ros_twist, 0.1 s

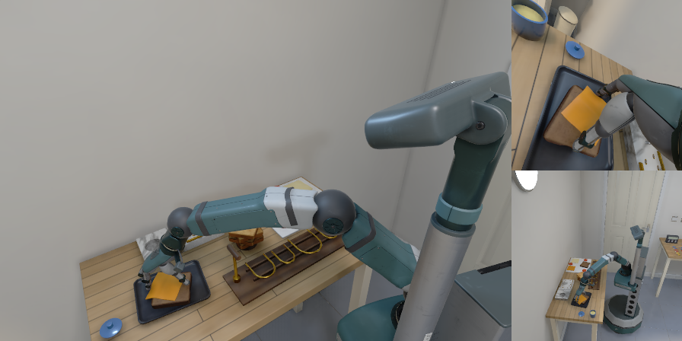R 337 625 31, 2 -15 -99, 32 94 -13, 96, tips 15 -12 123, 21 101 126, 4 106 125. Camera -306 504 731, 84 -20 -50, -26 -96 -4

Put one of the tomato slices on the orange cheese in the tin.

twist: {linear: {x: -0.018, y: -0.017, z: 0.003}, angular: {x: 0.00, y: 0.00, z: 0.00}}
gripper: {position: 0.096}
thumb: {thumb_x: 0.000, thumb_y: 0.000, thumb_z: 0.000}
index: {index_x: 0.000, index_y: 0.000, index_z: 0.000}
middle: {middle_x: 0.000, middle_y: 0.000, middle_z: 0.000}
